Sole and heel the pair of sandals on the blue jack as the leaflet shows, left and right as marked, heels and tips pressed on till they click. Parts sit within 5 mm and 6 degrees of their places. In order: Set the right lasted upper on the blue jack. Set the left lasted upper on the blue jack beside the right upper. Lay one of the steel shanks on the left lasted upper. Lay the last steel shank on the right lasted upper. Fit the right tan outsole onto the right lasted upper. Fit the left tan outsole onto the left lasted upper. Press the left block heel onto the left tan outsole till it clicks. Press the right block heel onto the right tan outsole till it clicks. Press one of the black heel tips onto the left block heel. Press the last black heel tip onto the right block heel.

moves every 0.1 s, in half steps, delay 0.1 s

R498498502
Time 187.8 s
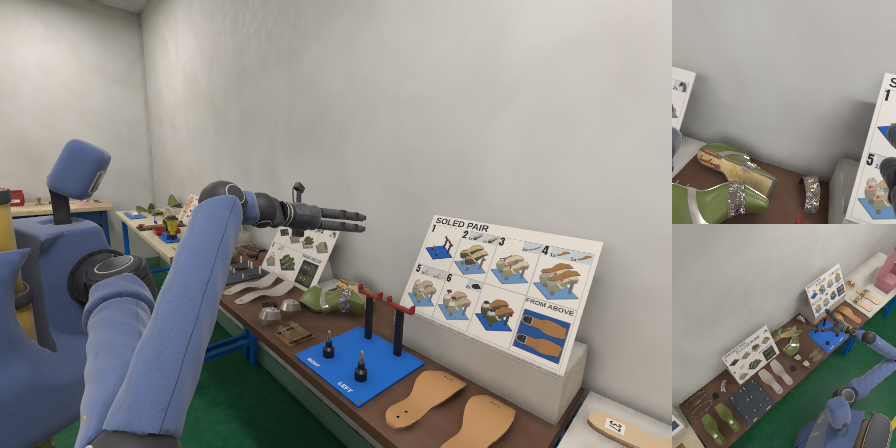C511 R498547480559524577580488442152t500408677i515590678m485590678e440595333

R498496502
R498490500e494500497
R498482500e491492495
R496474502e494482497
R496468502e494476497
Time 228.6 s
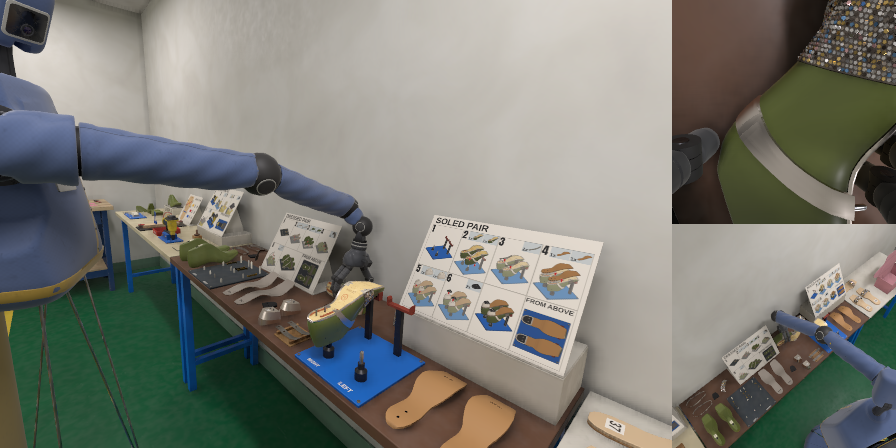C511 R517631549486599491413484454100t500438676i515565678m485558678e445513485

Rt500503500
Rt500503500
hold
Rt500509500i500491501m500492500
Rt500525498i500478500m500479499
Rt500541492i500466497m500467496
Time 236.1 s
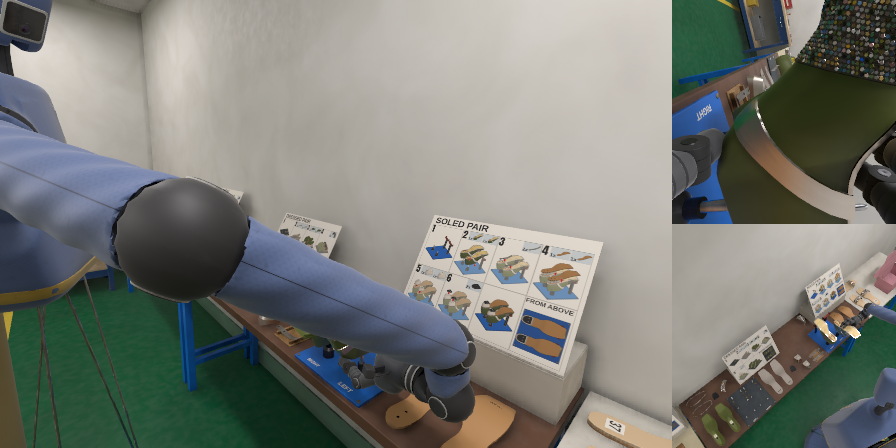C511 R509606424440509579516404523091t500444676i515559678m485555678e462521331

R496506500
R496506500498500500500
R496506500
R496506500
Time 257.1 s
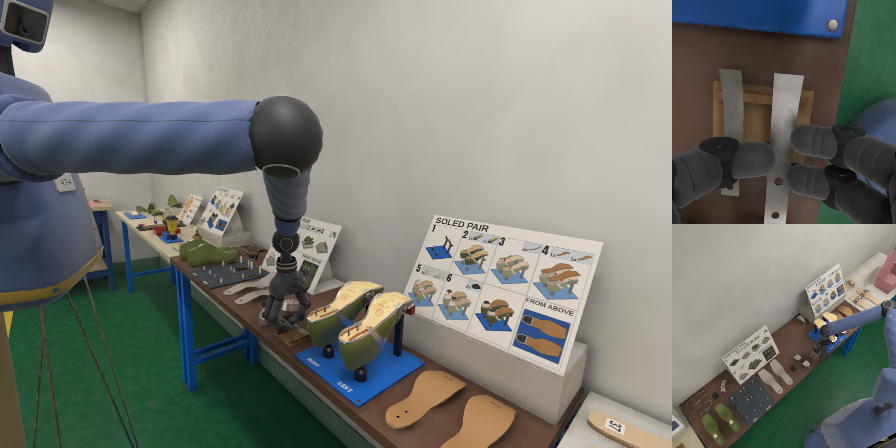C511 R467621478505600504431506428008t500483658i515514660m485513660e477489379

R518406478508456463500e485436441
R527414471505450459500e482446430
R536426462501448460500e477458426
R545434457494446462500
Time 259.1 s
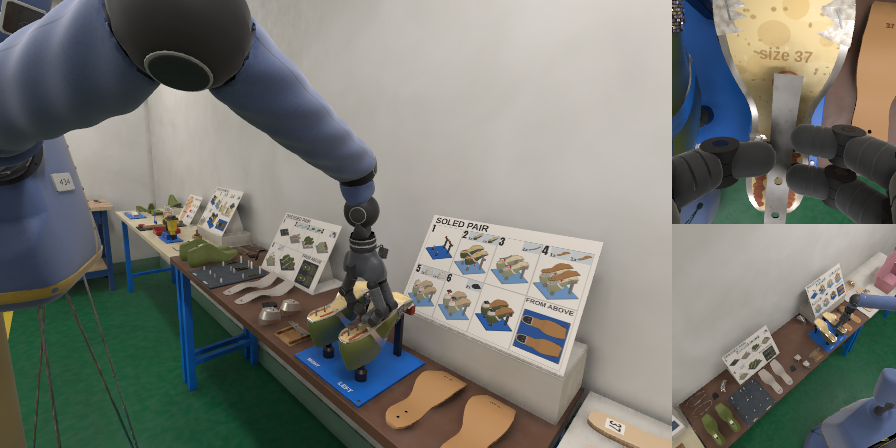C511 R519596433509599511568502427008t500483658i515514660m485513660e462470335

hold
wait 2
R496496502
hold
hold
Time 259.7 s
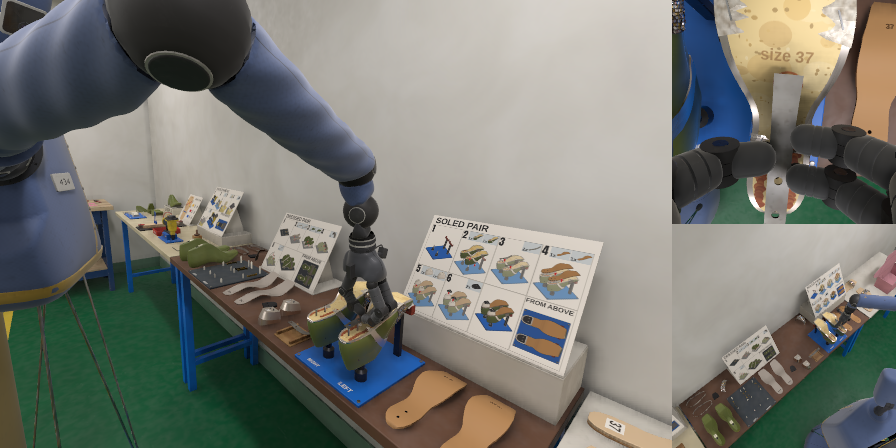C511 R519596433509599510568501427008t500483658i515514660m485513660e462470335

hold
R496500502
R496504502498500500500
R498508500
R498508500498498498500
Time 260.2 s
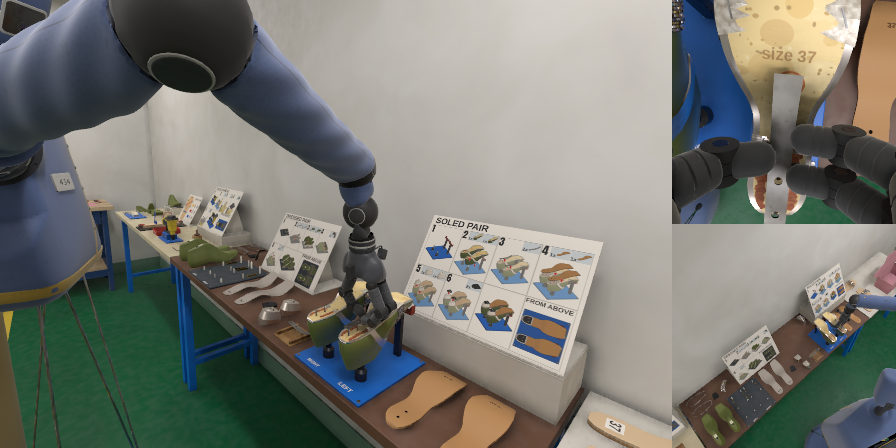C511 R519597433509599510568501427008t500483658i515514660m485513660e463470336

R496508500
R496506502
R498508502
R498508502
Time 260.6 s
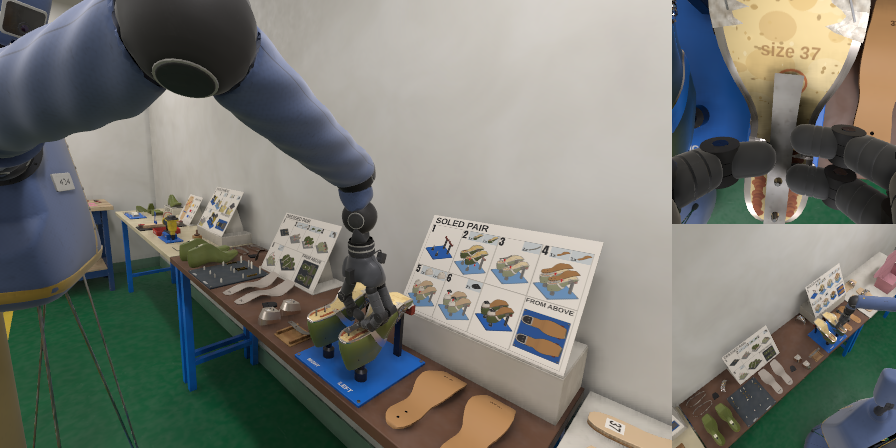C511 R519600433510599509569500428008t500483658i515514660m485513660e463471337

R498508502
R498508502
R498506502
R498496500i500498499m500499500
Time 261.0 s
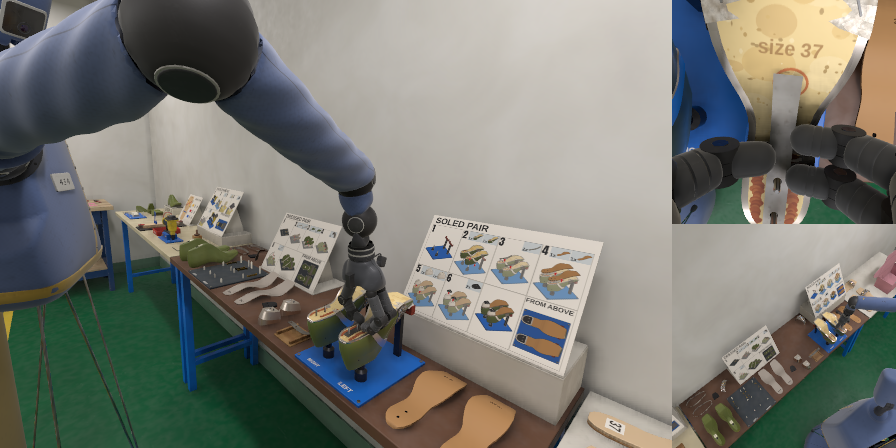C511 R519602433510599509569500427008t500483659i515513659m485512659e464473337

hold
hold
hold
R496496502
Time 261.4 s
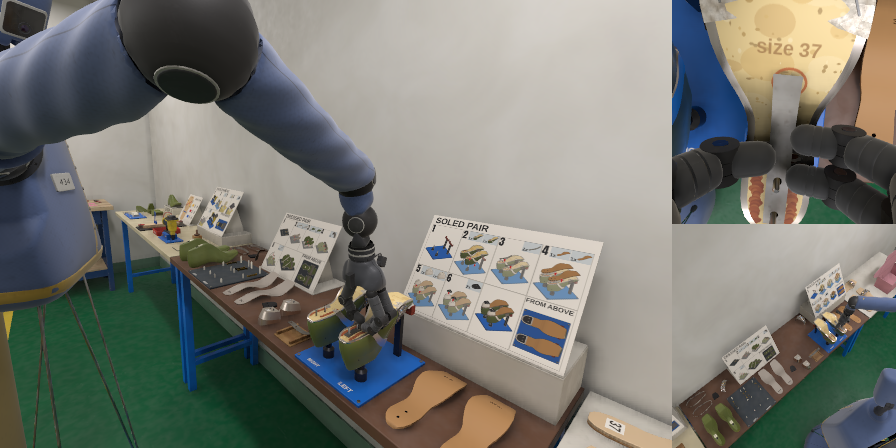C511 R519602433510599509569500428008t500483659i515513659m485512660e464473337

hold
Ri500498500
Rt500501499i500499500
Rt500499500i500501500m500501500
Rt500497500i500503500m500502500
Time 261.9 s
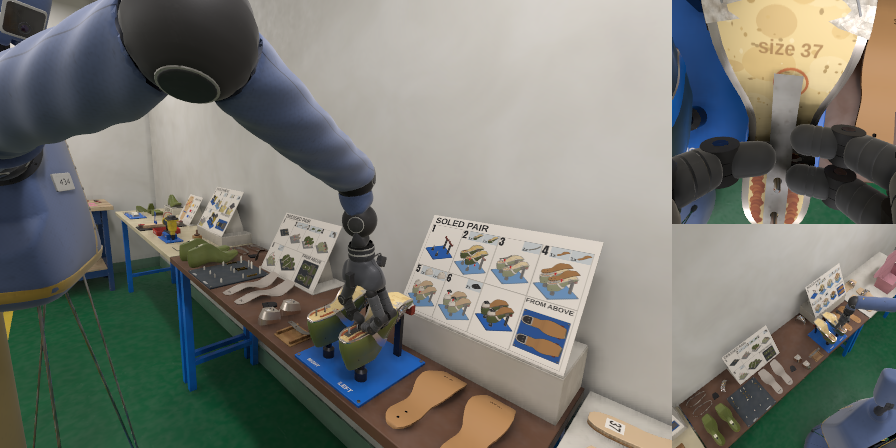C511 R519602433510599509569500428008t500483659i515513660m485512660e464473337

Rt500496500i500504500m500504500
Rt500495500i500505500m500505500
Rt500495500i500507500m500507500
Rt500498500m500506500
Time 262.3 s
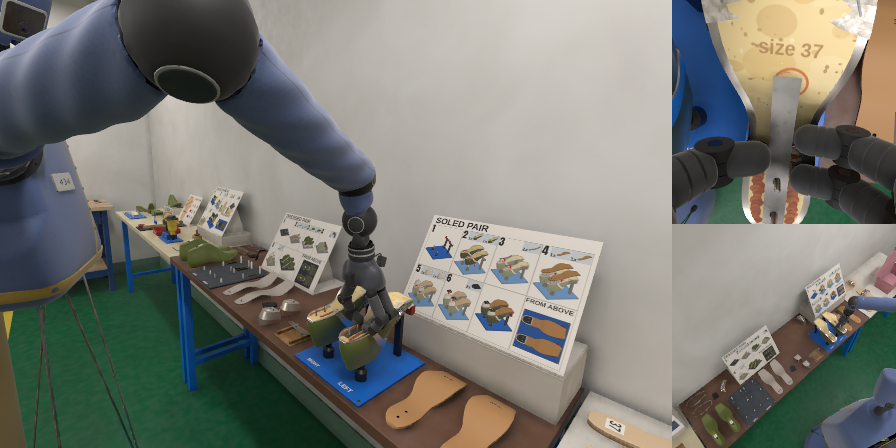C511 R519602433510599509569500428015t500479659i515517659m485516660e464473337

Ri500503501
hold
Ri500501501
hold
hold
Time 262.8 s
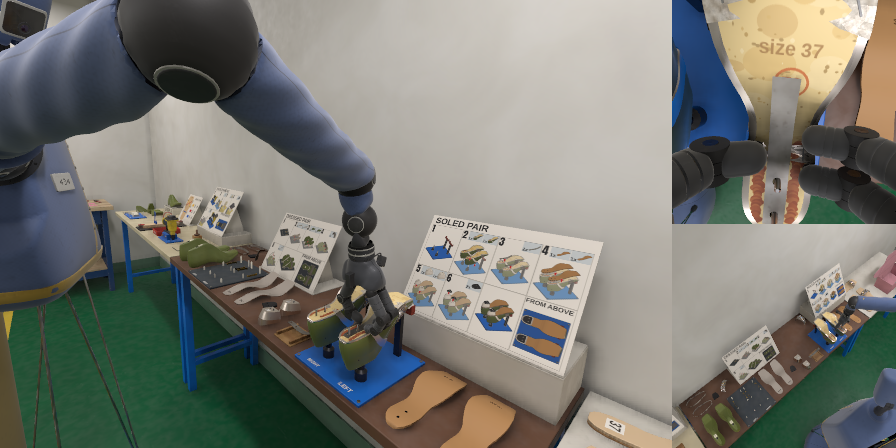C511 R519602433510599509569500428023t500477659i515521660m485522660e464473337

hold
hold
Ri500502501
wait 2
R496478500t500497500i500505501m500503500
R493460505500502500500i500506501
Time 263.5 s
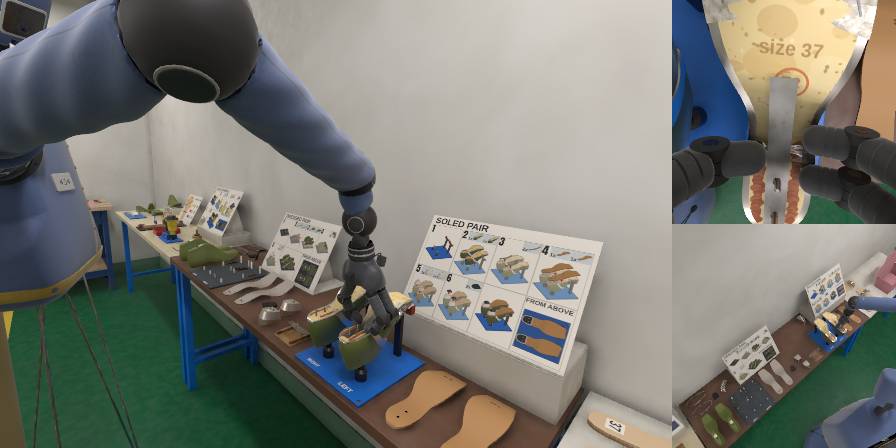C511 R519601433510599509569500428023t500477659i515522660m485522660e464473337

R476460523502508498500i500503500
R457470545506516495500i500500499
R437476566513532486500
R425478579518550480500i500499500e502504502
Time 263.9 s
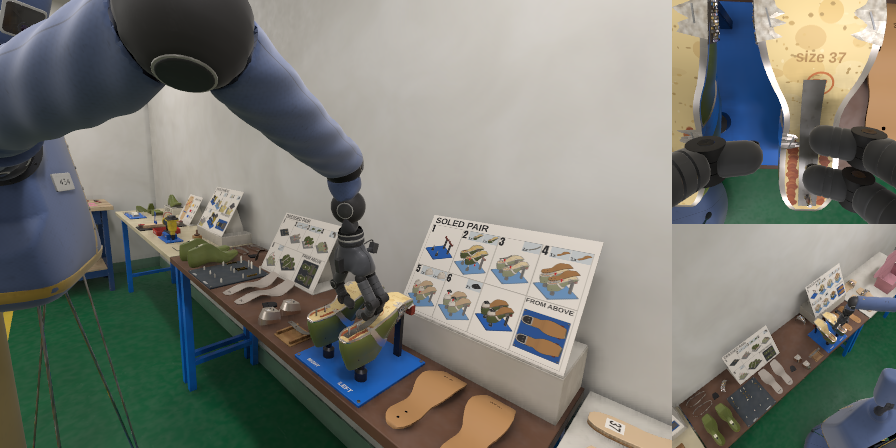C511 R513594440514598511561500421029t500474659i515526660m485525660e463470336

R423484579524558483500e507508511
R428488577529562487500e514524520
R434494570527562493500e520530534
R435500568526562501500
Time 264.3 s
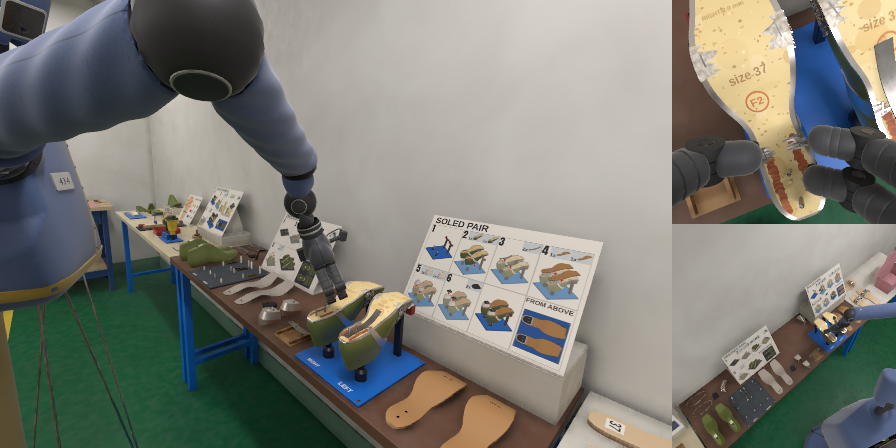C511 R496591459534592518516513402029t500473659i515525660m485525660e466473342

R438506570523562509500
R438516572518564520500
R438526574515566528500e529512597
R441546569508566535500
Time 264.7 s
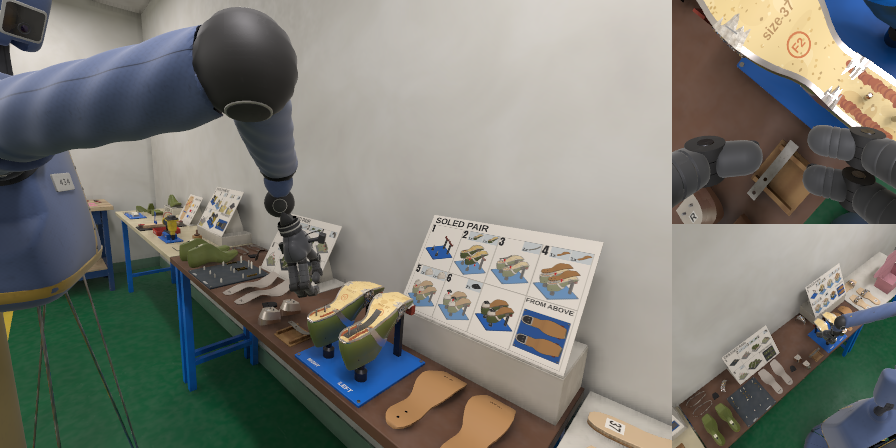C511 R483595474530594515466526410029t500473659i515525660m485525660e473475362

R449564560501562540500
R463580547493552541500
R477584531490540537500
R486578518493522525500
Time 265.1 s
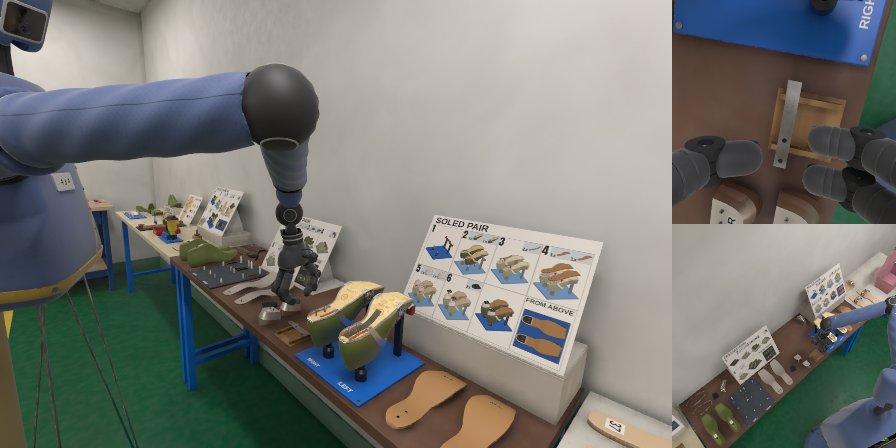C511 R474609484508600505430509429029t500473659i515525660m485525660e477483378

R493564507496508515500e505542526
R494546503e502530516
R496530504
R498514502
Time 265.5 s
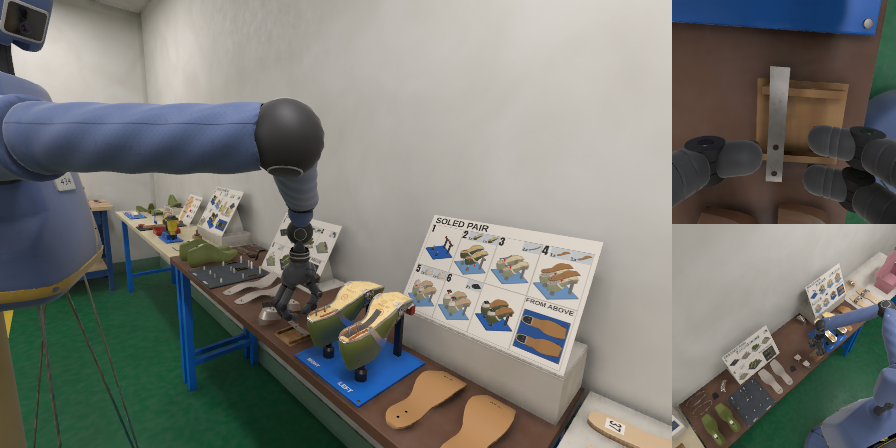C511 R473623485498600501425499434029t500473659i515525660m485525660e478493385

R498502500
hold
hold
R502510504
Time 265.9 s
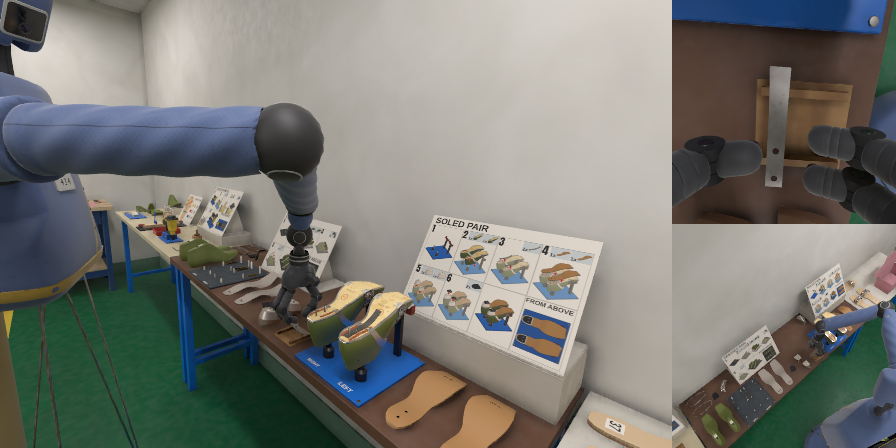C511 R473624485499600502425500434029t500473659i515525660m485525660e478495385

R505522506
R502530504
R500532502
R500530502
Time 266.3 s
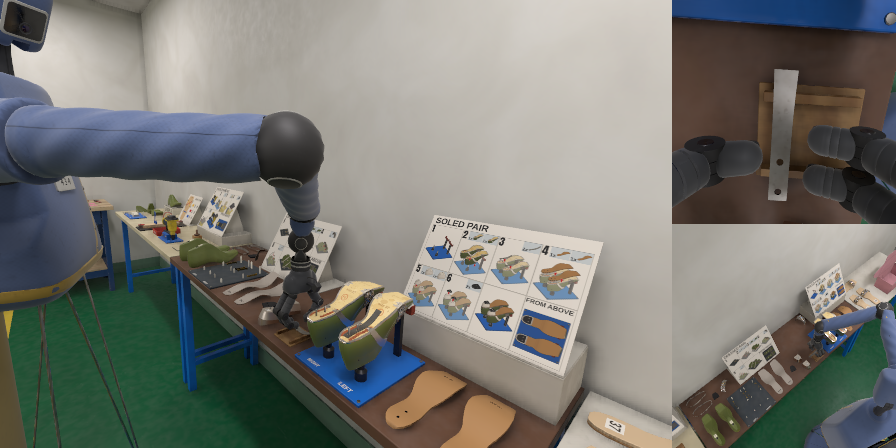C511 R474630486498600501425500434029t500473659i515525660m485525660e478498386

R498524500
R498516500
R498512500
hold
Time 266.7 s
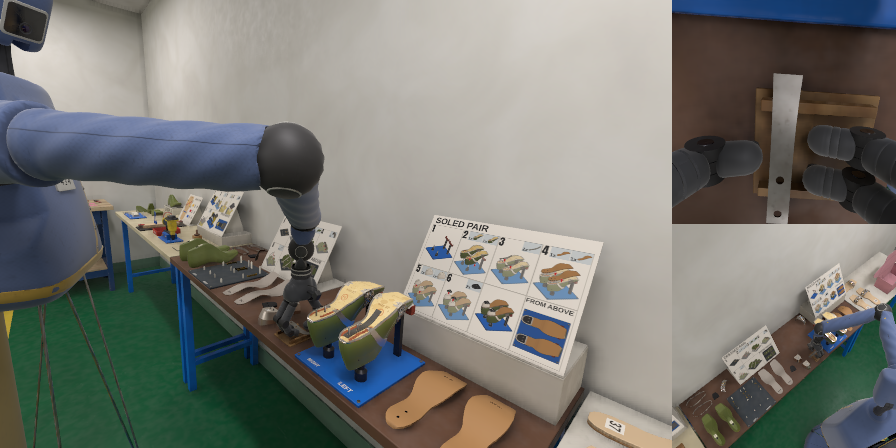C511 R474635486499600501425500434029t500473659i515525660m485525660e478502387

hold
hold
Rt500505500i500495500m500495500
hold
Rt500504500i500495500m500495500
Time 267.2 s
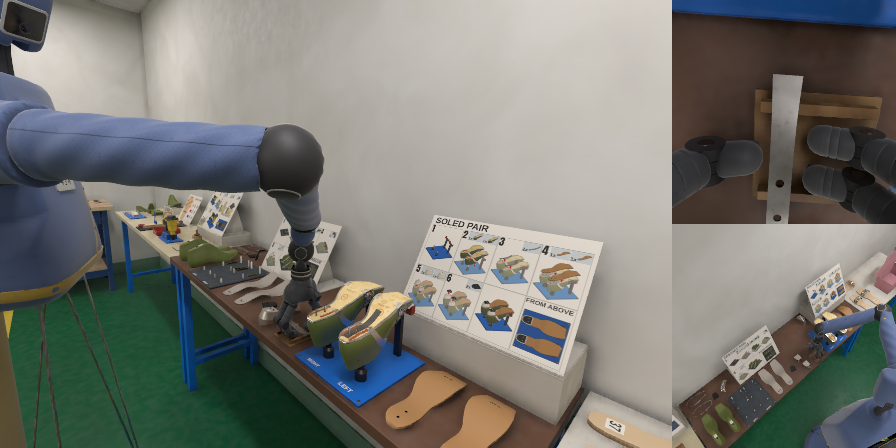C511 R474636486499600502425500434027t500475659i515524660m485524660e478503387

Rt500503500i500495500m500495500
Ri500495500m500495500
R496498502t500503500i500495500m500495500
Rt500504500i500495500m500495500
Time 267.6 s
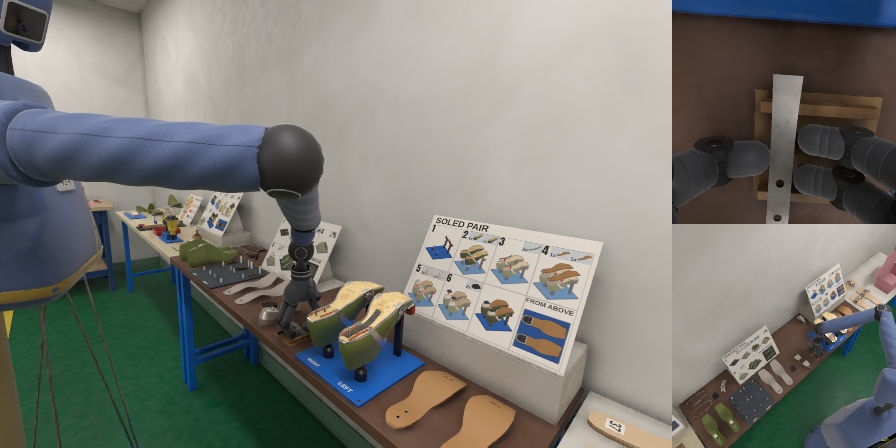C511 R474636486499600502425500434016t500479659i515518660m485517660e478503387

Rt500504500i500495500m500495500
Rt500501499i500499499m500499499
Rt500502498i500498498m500498498
Rt500504498i500497498m500497498
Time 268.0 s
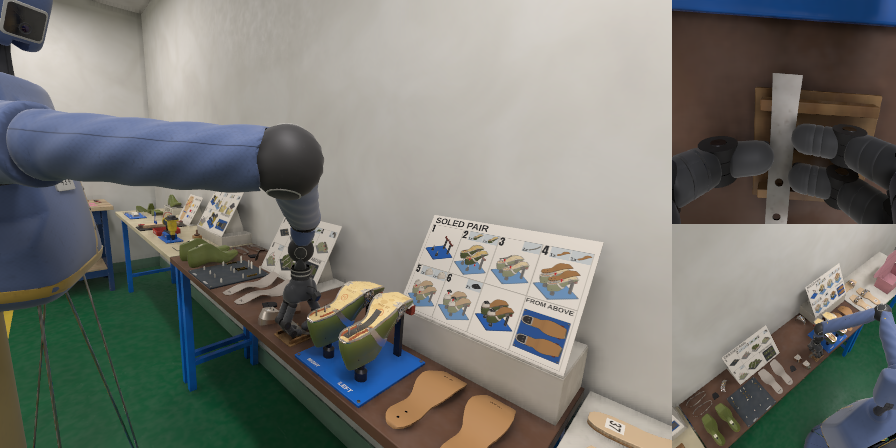C511 R474636486499600502425500434010t500482658i515514660m485514659e478503387

hold
Rt500503499
R498500500
hold
R498490500
R498470500
R498444498502492496500
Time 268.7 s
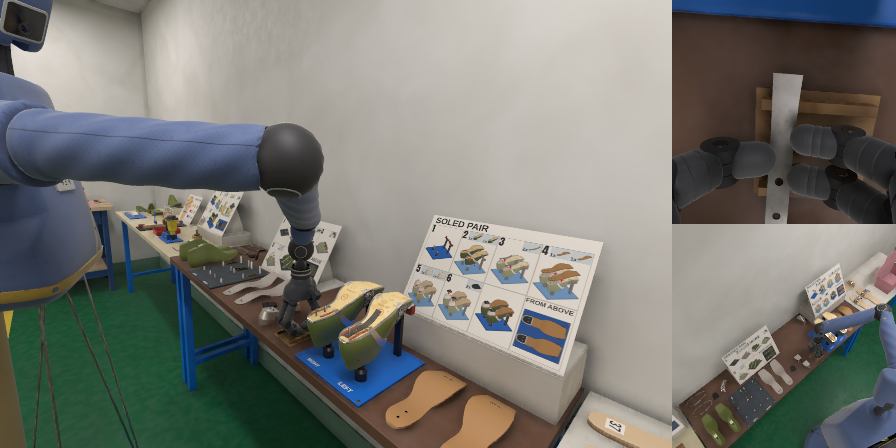C511 R474634486499600502425500434008t500483658i515513659m485513659e478502387

R497426494503478490500e498444480
R501418490506462481500
R504420485507448475500
R510428481505442473500
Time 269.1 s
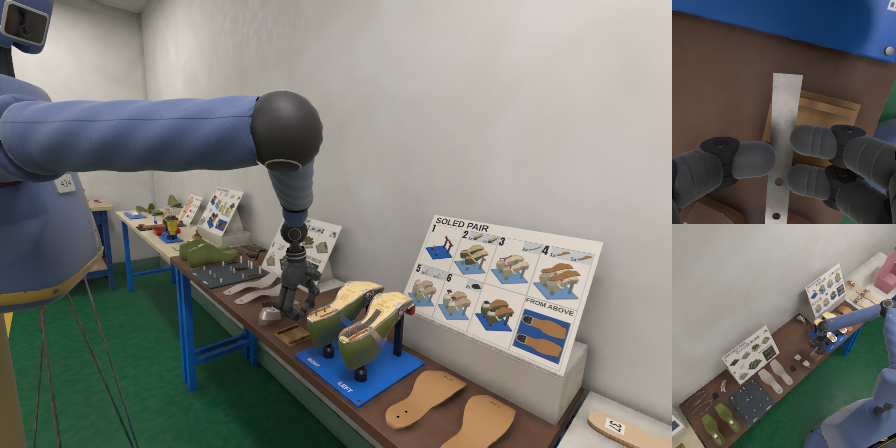C511 R475619484509599506442510420008t500483658i515513659m485513659e478491382

R514438478501440476500
R517444474497438476500
R520448467494438479500e485460441
R524448465490438483500e483458444
